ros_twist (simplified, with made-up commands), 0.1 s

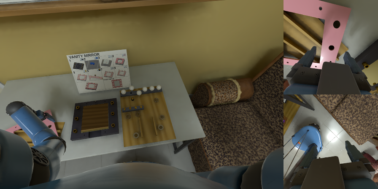R 32 -511 117, 0 0 -100, -40 -92 0, 94. L 364 636 81, 1 1 -100, 59 -81 0, 93. Base. Camera 100 3 884, 54 3 -84, 5 -100 0

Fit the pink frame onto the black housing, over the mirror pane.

right_twist: {linear: {x: 0.000, y: 0.000, z: 0.000}, angular: {x: 0.00, y: 0.00, z: 0.00}}
right_gripper: {position: 0.094}
left_twist: {linear: {x: -0.004, y: -0.010, z: -0.003}, angular: {x: 0.00, y: 0.00, z: 0.00}}
left_gripper: {position: 0.093}
cmd_vel: {linear: {x: 0.000, y: 0.000}, angular: {z: 0.00}}
